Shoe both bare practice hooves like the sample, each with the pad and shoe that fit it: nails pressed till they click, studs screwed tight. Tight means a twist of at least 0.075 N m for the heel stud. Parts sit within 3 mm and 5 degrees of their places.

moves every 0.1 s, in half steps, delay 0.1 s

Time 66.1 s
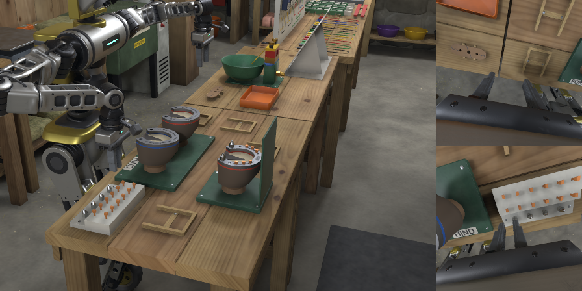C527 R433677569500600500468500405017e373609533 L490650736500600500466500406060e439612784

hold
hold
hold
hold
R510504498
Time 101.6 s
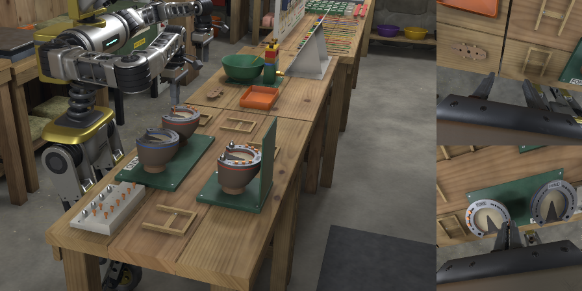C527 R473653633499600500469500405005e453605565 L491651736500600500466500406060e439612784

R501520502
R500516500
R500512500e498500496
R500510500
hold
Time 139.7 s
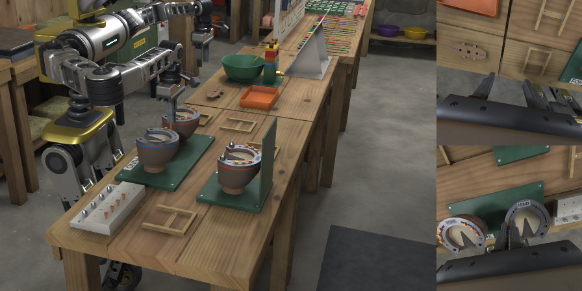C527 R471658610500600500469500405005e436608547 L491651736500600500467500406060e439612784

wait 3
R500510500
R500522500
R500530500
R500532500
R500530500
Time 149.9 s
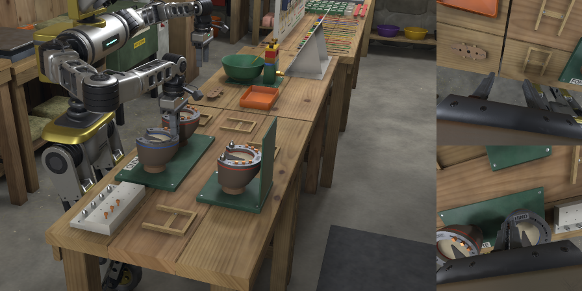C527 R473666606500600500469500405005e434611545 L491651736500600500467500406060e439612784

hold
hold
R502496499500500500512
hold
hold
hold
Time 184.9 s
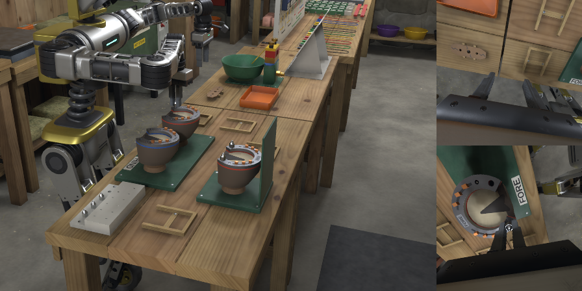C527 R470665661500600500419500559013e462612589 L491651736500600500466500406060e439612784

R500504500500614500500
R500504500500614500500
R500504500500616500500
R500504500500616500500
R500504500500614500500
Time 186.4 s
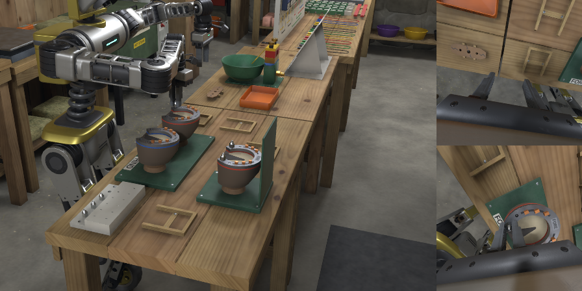C527 R470665661500600500574500432013e462615589 L491651736500600500467500406060e439612784

R500504500500614500500
R500504500500616500500
R500504500500616500500
R500504500500616500500
R500502500500616500500
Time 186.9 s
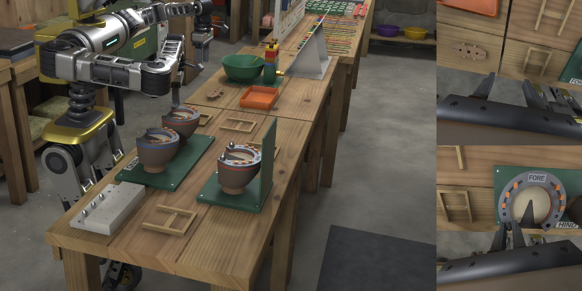C527 R470665661500600500485500401013e462616589 L491651736500600500466500406060e439612784

R500502500500614500500
R500502500500612500500
R500502500500596500500
R500502500500572500500
R500498500500540500500
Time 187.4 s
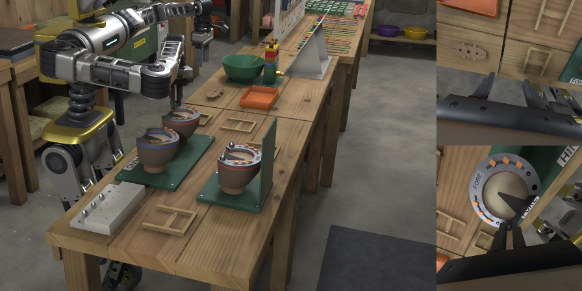C527 R470665661500600500405500468013e462618589 L491651736500600500467500406060e439612784

R500494500500514500500
hold
R500494500
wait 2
R500494500499500498510
hold
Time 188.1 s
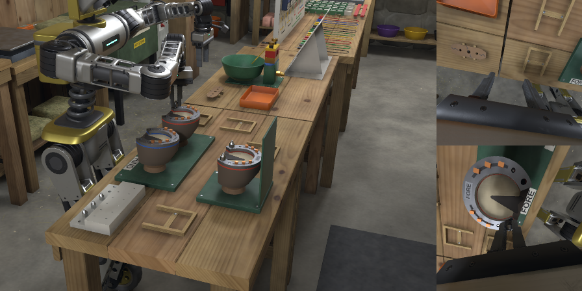C527 R470665661500600500402500480014e462618590 L491651736500600500467500406060e439612784

hold
hold
R500504500500480500500
R500506500500448500500
R500506500500420500500
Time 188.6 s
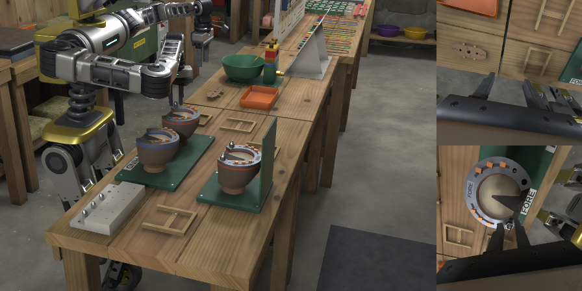C527 R470664661500600500404500474023e462618590 L491651736500600500466500406060e439612784

R500502500500400500500
R500500500500390500500
R500500500500386500500
R500500500500386500500
R499500498498386501500
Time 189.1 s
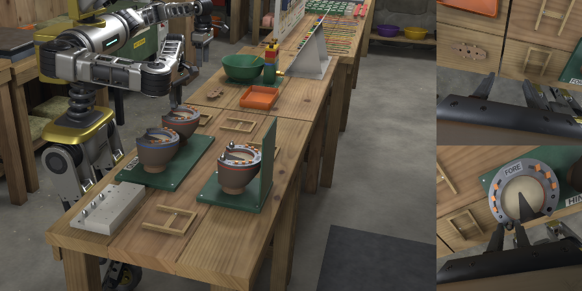C527 R470665661500600500475500403023e462616589 L491651736500600500466500406060e439612784

R500500500500386500500
R500500500500386500500
R500500500500386500500
R500500500500386500500
R500500500500388500500
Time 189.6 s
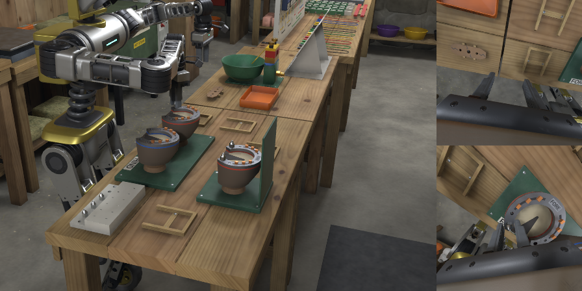C527 R470665661500600500566500425023e462614589 L491651736500600500467500406060e439612784

R500500500500388500500
R500500500500386500500
R500500500500386500500
R500500500500386500500
R500500500500386500500
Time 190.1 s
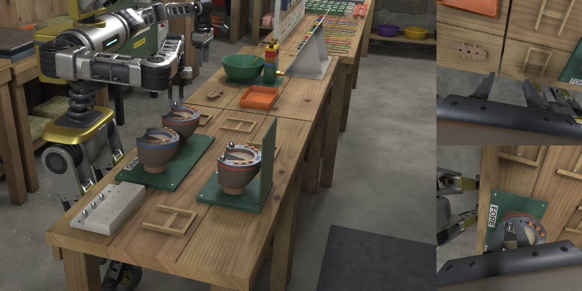C527 R470665661500600500597500524023e462612589 L491651736500600500467500406060e439612784

R500500500500386500500
R500500500500386500500
R500500500500388500500
R500500500500388500500
R500500500500386500500
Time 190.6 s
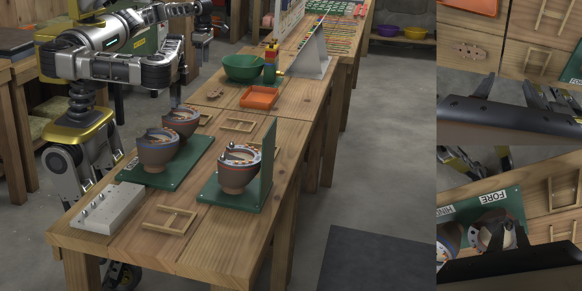C527 R470665661500600500524500597023e462611589 L491651736500600500466500406060e439612784

R500500500500386500500
R500500500500386500500
R500500500500386500500
R500500500500398500500
R500500500500416500500
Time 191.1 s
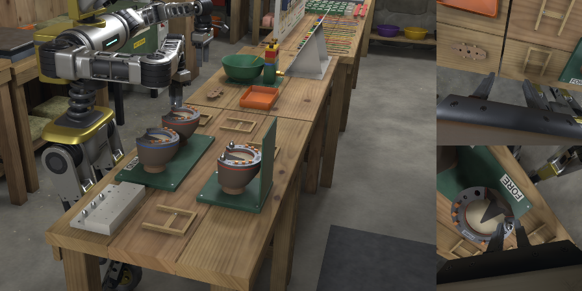C527 R470665661500600501419500559023e462610589 L491651736500600500466500406060e439612784

R500500500500444500500
R500500500500474500500
R500500500499494498477
hold
hold
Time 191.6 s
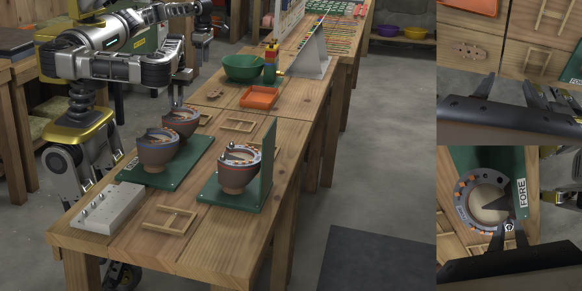C527 R470665661501600500404500527015e462610589 L491651736500600500466500406060e439612784

hold
R500500500500518500500
R500500500500552500500
R500500500500582500500
R500500500500602500500
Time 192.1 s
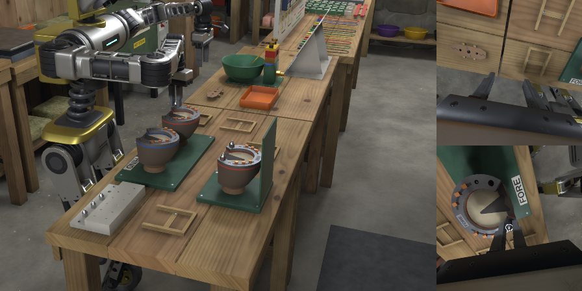C527 R470665661501600500415500552015e462610589 L491651736500600500467500406060e439612784

R500500500500610500500e499514498
R500500500501612502500
R500500500501614502500
R500502500500614500500
R500500500500614500500
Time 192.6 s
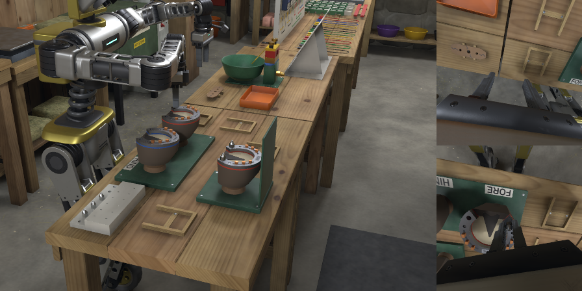C527 R470665661500600500504500600015e462612589 L491651736500600500466500406060e439612784

R500500500500614500500
R500500500500614500500
R500500500500614500500
R500500500500614500500
R500500500500614500500
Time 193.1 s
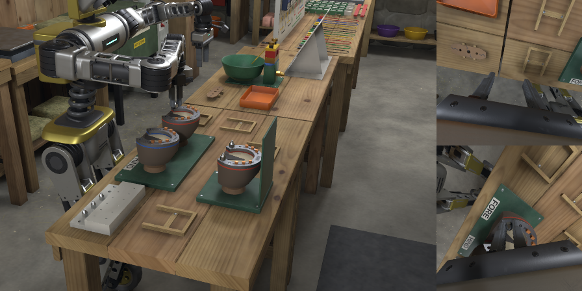C527 R470665661500600500590500543015e462613589 L491651736500600500466500406060e439612784

R500500500500614500500
R500500500500614500500
R500500500500614500500
R500500500500614500500
R500500500500614500500
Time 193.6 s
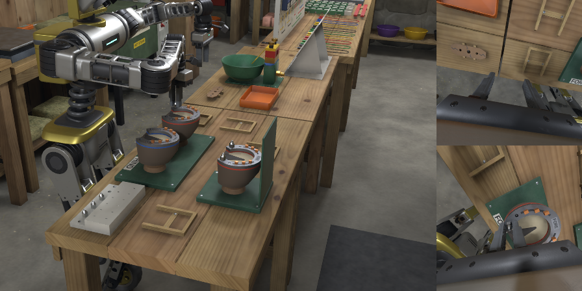C527 R470665661500600500580500440015e462615589 L491651736500600500467500406060e439612784

R500500500500612500500
R500500500500612500500
R500500500500614500500
R500500500500614500500
R500500500500614500500
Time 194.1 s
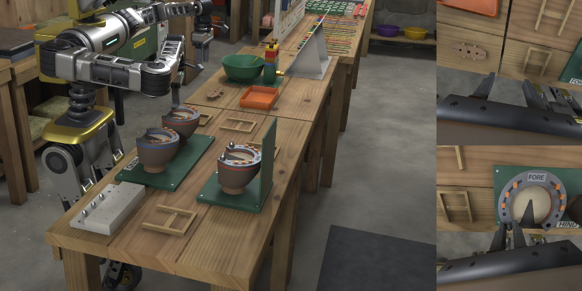C527 R470665661500600500484500401015e462616589 L491651736500600500467500406060e439612784

R500500500500614500500
R500500500500614500500
R500500500500604500500
R500500500500584500500
R500500500500556500500
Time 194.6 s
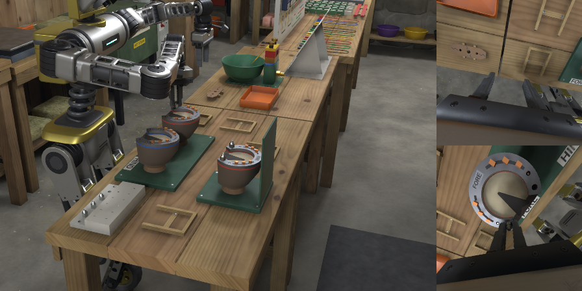C527 R470665661500600500405500469015e462619589 L491651736500600500467500406060e439612784

R500500500500526500500
hold
hold
R500500500500500500510
R500500500500500500508
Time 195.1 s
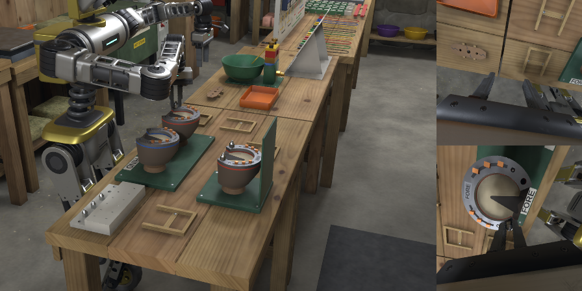C527 R470665661500600500402500480016e462619590 L491651736500600500466500406060e439612784

hold
hold
R500500500500494500500
R500500500500464500500
R500500500500432500500
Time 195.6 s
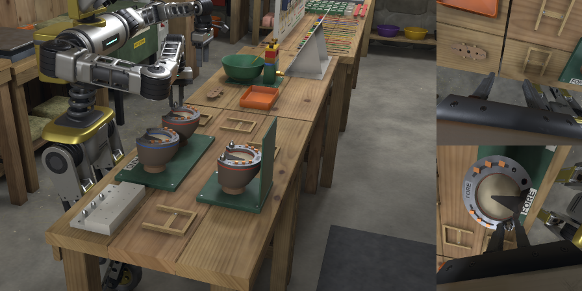C527 R470665661500600500405500469023e462619590 L491651736500600500466500406060e439612784

R500500500500410500500
R500500500500396500500
R500500500500388500500
R500500500500388500500
R500500500500388500500
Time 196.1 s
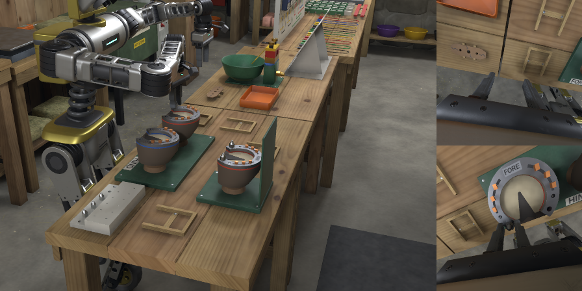C527 R470665661500600500463500407023e462617589 L491651736500600500467500406060e439612784

R500500500500388500500
R502500499500388500500
R500500500500388500500
R500500500500388500500
R500500500500388500500
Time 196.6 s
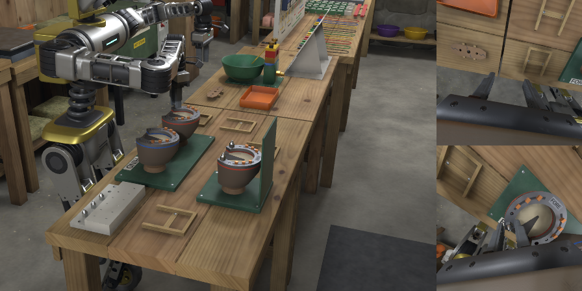C527 R470665661500600500564500423023e462614589 L491651736500600500466500406060e439612784

R500500500500388500500
R500500500500388500500
R500500500500388500500
R500500500501388502500e500502500
R500500500501388502500
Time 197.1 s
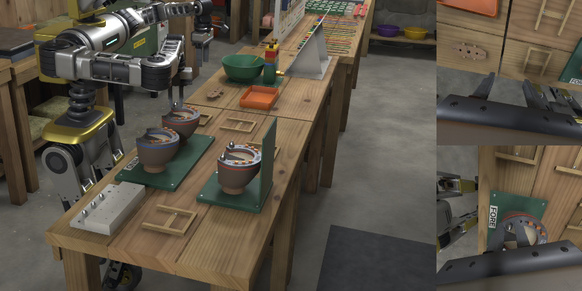C527 R470665661500600500598500519023e462612589 L491651736500600500466500406060e439612784

R500500500500388500500
R500500500500388500500
R500500500500388500500
R500500500500388500500
R500500500500386500500
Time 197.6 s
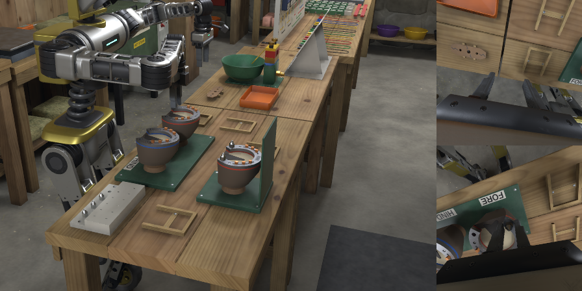C527 R470665661500600500520500598023e462612589 L491651736500600500467500406060e439612784

R500500500500386500500
R500500500500388500500
R500500500500388500500
R500500500500392500500
R500500500500408500500
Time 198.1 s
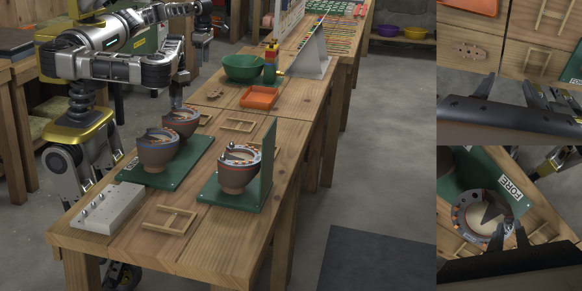C527 R470665661500600500423500564023e463611589 L491651736500600500466500406060e439612784

R500500500500428500500
R500500500500460500500
R500500500500488500477
hold
hold
